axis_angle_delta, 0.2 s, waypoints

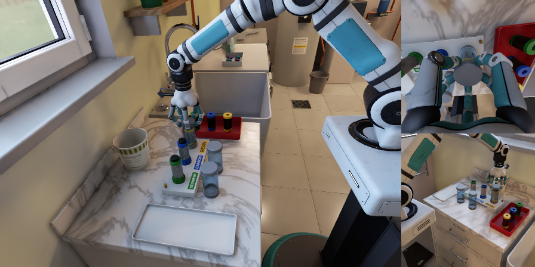R 641 -196 154, 0 0 -100, -91 -40 0, 50, tips 0 -33 145, 31 -11 146, 19 26 146, -19 27 145, -32 -9 146. Base. Camera 479 557 650, 12 -80 -59, -99 -9 -8

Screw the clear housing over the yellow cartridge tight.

position: 0.0 0.0 0.1; rotation: 0.00 0.00 -1.00 25.0; gripper: 3.5; thumb: 0.0 3.2 -1.8; index: -4.2 1.5 -3.0; middle: -2.6 -3.5 -2.9; ring: 2.4 -3.4 -2.8; little: 4.3 1.1 -2.9
base: 0.0 0.0 0.0
